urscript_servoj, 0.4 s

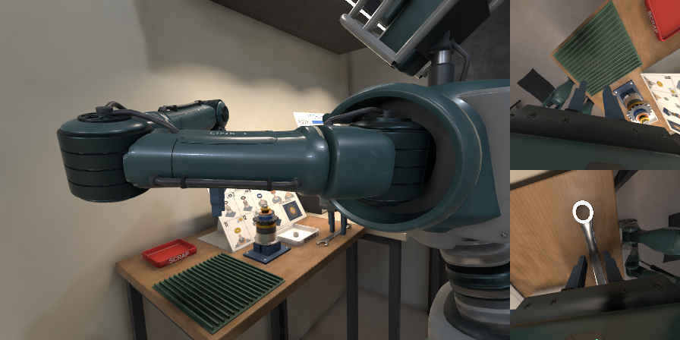R joints 86 63 -105 126 78 -77 -25, 346 -243 894, -1 -1 -100, -100 -1 1, 31. L joints 96 53 -80 114 100 -101 -77, 403 214 1072, 0 -1 -100, 65 -76 1, 30. Torso joints 416. Base. Camera -59 558 1227, 70 -71 -13, -72 -70 -6
servoj([1.5093, 1.1002, -1.8321, 2.2065, 1.3585, -1.3463, -0.4439]) # right
rq_move(184) # right
servoj([1.6768, 0.9320, -1.3985, 1.9983, 1.7380, -1.7692, -1.3399]) # left
rq_move(185) # left
set_torso([0.416])
set_base([0.000, 0.000, 0.0000])

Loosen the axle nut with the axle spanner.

servoj([1.5034, 1.0990, -1.8308, 2.2045, 1.3543, -1.3446, -0.4442]) # right
